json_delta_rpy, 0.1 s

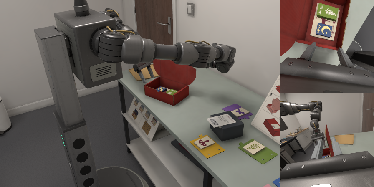R 611 -59 256, -31 95 0, 95 31 -5, 27. L 432 136 94, 16 -47 -87, -95 -31 0, 68. Base. Camera -273 -1158 809, 39 78 -48, 87 -48 -8

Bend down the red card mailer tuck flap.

{"right": {"position": {"x": -1.9, "y": 6.9, "z": 0.0}}, "left": {"position": {"x": -0.1, "y": 0.0, "z": -6.1}, "grip": 0.60}}
